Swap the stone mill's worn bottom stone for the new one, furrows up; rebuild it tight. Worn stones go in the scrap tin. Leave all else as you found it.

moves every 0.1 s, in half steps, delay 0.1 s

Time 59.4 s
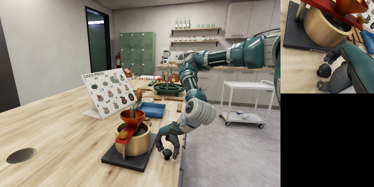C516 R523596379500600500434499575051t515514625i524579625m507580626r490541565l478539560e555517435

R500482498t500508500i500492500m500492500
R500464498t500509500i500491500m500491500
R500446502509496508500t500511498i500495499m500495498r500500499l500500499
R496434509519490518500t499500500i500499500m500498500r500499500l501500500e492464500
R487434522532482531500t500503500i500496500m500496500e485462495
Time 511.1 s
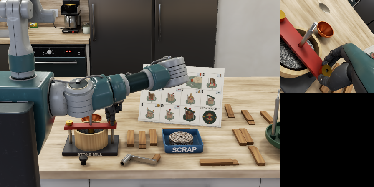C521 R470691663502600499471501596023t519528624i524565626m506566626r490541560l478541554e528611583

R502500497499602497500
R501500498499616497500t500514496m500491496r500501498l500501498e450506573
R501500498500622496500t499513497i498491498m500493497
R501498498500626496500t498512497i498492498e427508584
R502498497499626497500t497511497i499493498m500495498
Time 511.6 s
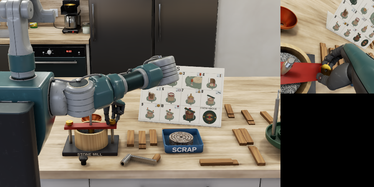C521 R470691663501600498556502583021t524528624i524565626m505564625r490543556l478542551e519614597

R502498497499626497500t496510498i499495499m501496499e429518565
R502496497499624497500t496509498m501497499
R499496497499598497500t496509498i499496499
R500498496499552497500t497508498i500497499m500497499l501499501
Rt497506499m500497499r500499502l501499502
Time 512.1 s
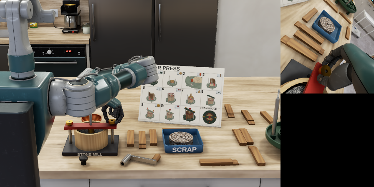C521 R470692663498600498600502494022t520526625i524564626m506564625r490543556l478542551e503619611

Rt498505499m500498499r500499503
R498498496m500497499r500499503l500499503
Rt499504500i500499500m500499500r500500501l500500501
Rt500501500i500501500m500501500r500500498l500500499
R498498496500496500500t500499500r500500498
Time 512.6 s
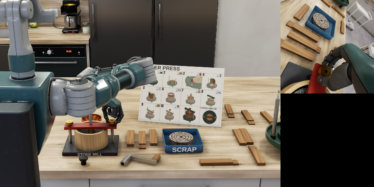C521 R470691663498600498599501486024t520525625i524563626m506564626r490542559l478541554e502620612

R498500496500494500500i500502500m500502500
R499500497500468500500t499498500i500502500m500503500r500501499e514490492
R498500499499424502500t499498500i500503500m500503500
R498498499501390503500t497493499i500509500m500508500r500500502l500500502e553470457
R498500496501378503500t496494499r500497504l501498503
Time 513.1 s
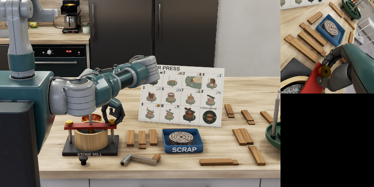C521 R470692663499600497595502531033t519521625i524568626m506569625r490542557l478541552e508616607

R496500495501376503500t496498499r500498506l501499505
R495500497501376503500t498502500e571490424
R494498499501378503500r500500504l500500503
R494498499501380503500
R495500497501390503500t499501500r500500502l500500502e544492433
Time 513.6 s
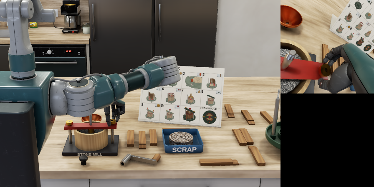C521 R470691663502600497528502596040t516519625i524574626m506574625r490540564l479539558e522613593

R497498498502408504500e527480455
R496498500501422503500l500500501
R496498500501430503500r500500501
R497498498501434503500
R498496499501438503500
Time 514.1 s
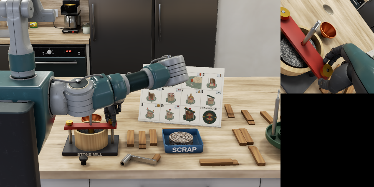C521 R469692663503600499455502589039t515520625i524574626m506574625r490540566l478539559e528610584

R499498497502440501500e504524498
R497498498502440501500
R498500496502434501500
R495496497501424503500
R495496497501418503500
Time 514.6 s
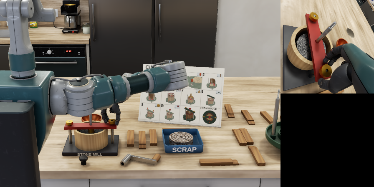C521 R470692663503600501415502553039t515520625i524574626m506574625r490540566l478539559e528614584

R497496498501406503500e467526552
R498498499502390501500
R498498499502378501500
R498498499500376500500e420512587
R498498499500376500500
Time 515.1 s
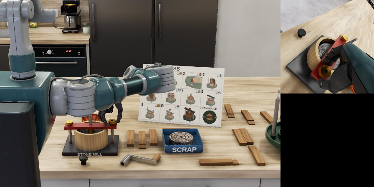C521 R470692663500600503406501466039t515520625i524574626m506574625r490540566l478539559e519622597

R498496499500376500500
R499500497500374500500e414498563
R501498498501374498500
R501496498501376498500
R501500498501376498500e456482527
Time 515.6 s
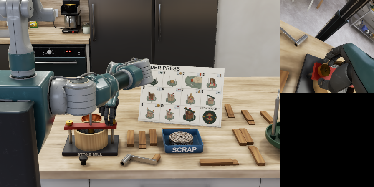C521 R469691663496600502486501401039t515520625i524574626m506574625r490540566l478539559e499621614

R501500498501406498500
R501498498500452496500
R501498498499486497500
hold
hold
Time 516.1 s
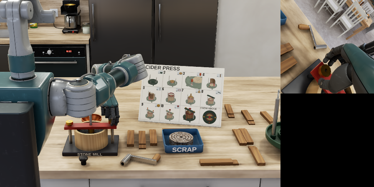C521 R469692663497600500539501408039t515520625i524574626m506574625r490540566l478539559e493618617

Rt500501500i499498500m500499500
Rt500505500i499494500m500495500
R497498498503502499500i500494500
R498498499503504499500t500505500i500494500m500495500
R499498497500512500500t500505500i500495500m500495500
R498498496500552500500t500505500m500495500
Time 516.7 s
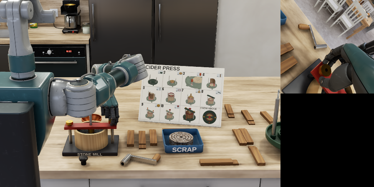C521 R469692663497600501538502407029t515525625i524568626m506569626r490540566l478539559e494618617

R497498498501592498500t500504499i500496499m500497499r500500499e519520488
R497500498501616498500t502517495i499491497m500492496r500500497l501500498
R495500497500620500500t503526490i498486495m499487494e550510467
R495498497500622500500t503524492m499488495r500500497l501500497
R493498496501622498500t502522493i498487496r500500497
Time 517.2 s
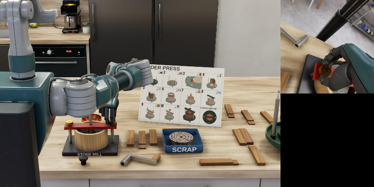C521 R470692663498600502464502407023t515528624i524566625m506567625r490540564l479539558e501622613

R493498496501622498500t501518495i498488497m500490497l500500498e581498430
R493498496500622500500i498489497r500500497l500500498e579492426
R493500496500622500500t501520494r500500497l500500498e574486418
R493500496500620500500t501517495i498492498m500493498l500501498e566486421
R493500496500610500500t502516495i498493498m500495498r500501497l500501498e551480430
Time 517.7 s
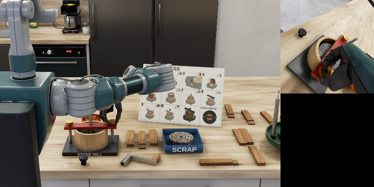C521 R470692663502600503401502487023t514527625i524564625m506565625r491540560l479539555e520620596

R492502498501600498500l500501498e533476448
R494502499499588497500t504516496l500501498e518462466
R495502497499576497500t505519495m501494498r499501499
R496502495499566497500t506524493i499492498m500492498l500501499
R496502495499560497500t506525492i499491497m500491497r499501499e504490493
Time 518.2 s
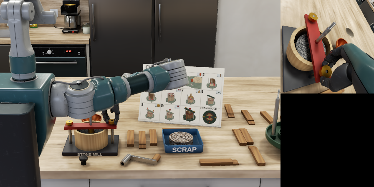C521 R470691663503600501424501565023t513526624i524563625m506566625r490541557l478541552e528612584

R495502497499560497500t506523493r500502499e507518492
R495504497499566497500t506521494i498492498m500491497e510538492
R497502498500572496500
R497502498500576496500t507519495i498493498m500492497
R497502498500590496500t506518495
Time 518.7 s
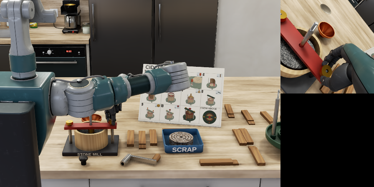C521 R469691663502600499470502595023t513528624i524564625m506567625r490543556l478542551e529615582

R497502498500604496500t506516496e464514557
R498502499500616496500t505515496
R498502499499622495500t504516495e437510583
R498500499499624495500
R498500499499622495500t503517495i499490497e422514580
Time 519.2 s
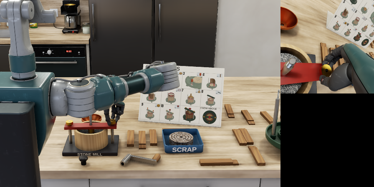C521 R469691663499600498556502583023t515528624i524565626m505567625r490543556l478542551e520618596

R498500499499622495500t503519494i498489497m500490497
R498500499499622495500t503520494i498488497e428518559
R498500496498624496500e429492553
R498500496498620496500
R498498496498584496500t503518495i498489497
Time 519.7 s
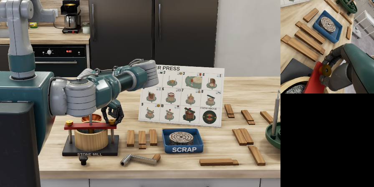C521 R469692663497600498600503490023t516528624i524565626m505567625r490543556l478542551e502620612

R498498496498538499500t502517495m501491497
Rt501515496i498490497m501492497e477452512
hold
Rt500512497i499492498m500494498
Rt500505499i500497499m500497499
Rt500500499i500501500m499500500e496490502
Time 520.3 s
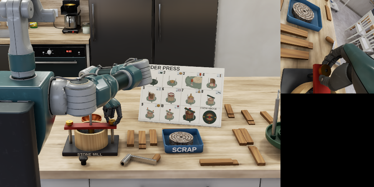C521 R469692663497600498589502454023t516528624i524565626m506567625r490543556l478542551e498622614

R497500498500498500500t500499500m500501500
R497500498500492500500t500499500i499502500m500502500
R498500499500458500500t500498500i499502500m500502500
R499498497500416500500t500496500i500505500m500504500
R499498497500388500500t499494500i500507500m500506500r500499502l500500503
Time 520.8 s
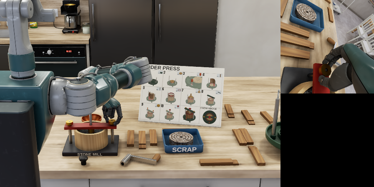C521 R469692663497600498593502464028t517526624i524569626m506569626r490543556l478542551e499620614

R498500496501380503500i500505500m500504500r500498506l500499504e558468458
R498500496501378503500t499497500r500498504l501498506
R498500496499378502500i500500499r500498506l500499503e570476437
R497500498499378502500r500499505
R497500498501380503500i500499500l500500502e570490421
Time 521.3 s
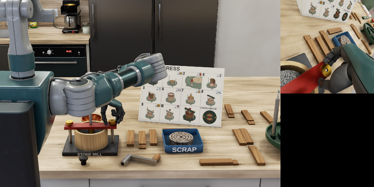C521 R469692663500600497578502562039t516520624i523574626m506574626r490541561l478540556e513613603

R497498498501382503500
R497498498501386503500r500500501e553492427
R497498498501400503500
R498498499501418503500l501499501
R498500499501432503500e509484482
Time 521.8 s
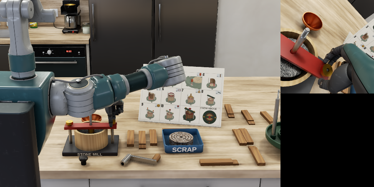C521 R469692662503600498490502599039t516520624i523573626m506574626r490540566l478540558e527611586

R498500499501436503500
R498498499501438503500
R498496499501442503500e505518496
R498498499502442501500
R498498496500442500500
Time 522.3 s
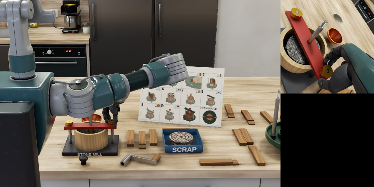C521 R469692663503600500439501579039t516520624i523573626m506574626r490540566l479539559e528609584

R498498496502436501500
R495496497501428503500
R497498498501420503500
R497498498501408503500e467524552
R499498497502394501500
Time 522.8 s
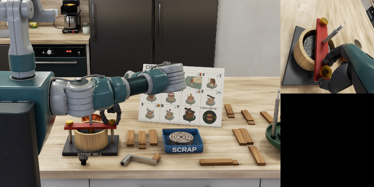C521 R470692663502600502405501532039t516520624i523573626m506574626r490540566l479539559e526618587

R498496499502382501500
R498498499500378500500e422518584
R498498499500376500500
R501498498500376500500e411504575
R501498498500378500500
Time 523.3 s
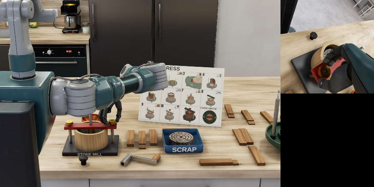C521 R469692663499600503421501438039t516520624i523573626m506574626r490540566l479539559e511622605

R503498499501378498500e424488550
R501498498501378498500
R501498498501376498500
R501500498501402498500e474484517
R503498499501448498500
